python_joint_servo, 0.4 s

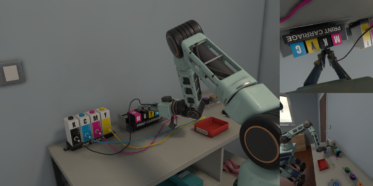R joints 8 56 -26 107 139 78 29, 700 -146 98, 95 28 -17, -28 96 0, 10. Torso joints 337. Base. Camera -146 447 496, 79 -54 -30, -58 -81 -6
arm.servo_j([0.144, 0.973, -0.446, 1.860, 2.418, 1.368, 0.509])
arm.gripper.move(0.010)
torso.move(0.337)
base.move(0.000, 0.000, 0.000)

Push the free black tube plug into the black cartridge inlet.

arm.servo_j([0.132, 0.972, -0.461, 1.869, 2.424, 1.378, 0.506])
arm.gripper.move(0.021)
